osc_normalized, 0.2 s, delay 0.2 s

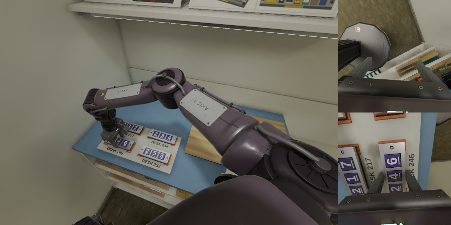R 578 -47 39, 0 0 -100, -60 80 0, 51. L 240 122 30, 7 9 -99, 99 7 7, 110. Base. Head -34 46. Camera 121 -45 643, 57 -39 -72, -57 -82 0

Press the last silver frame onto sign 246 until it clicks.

[0.001, 0.001, -0.017, 0.000, 0.000, 0.000, 0.25, 0.000, 0.000, 0.000, 0.000, 0.000, 0.000, -1.00, 0.000, 0.000, 0.000, 0.000, 0.000]
